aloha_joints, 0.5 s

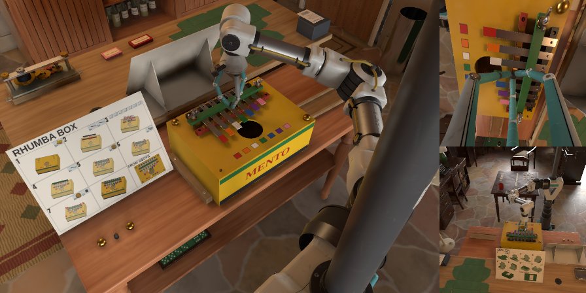R joints 92 56 -73 97 90 -105 66, 610 -360 979, 0 0 -100, 90 -43 0, 10, tips 0 -11 199, 10 6 199, -10 6 199. Torso joints 298. Base. Camera -12 245 1759, 49 -44 -76, -66 -75 0
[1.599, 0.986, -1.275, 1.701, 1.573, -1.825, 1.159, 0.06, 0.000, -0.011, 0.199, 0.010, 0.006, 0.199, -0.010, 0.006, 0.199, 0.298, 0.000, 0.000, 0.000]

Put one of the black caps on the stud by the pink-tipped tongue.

[1.669, 0.985, -1.298, 1.315, 1.494, -1.854, 0.681, 0.00, 0.000, -0.003, 0.196, 0.001, 0.000, 0.195, 0.000, 0.000, 0.195, 0.298, 0.000, 0.000, 0.000]
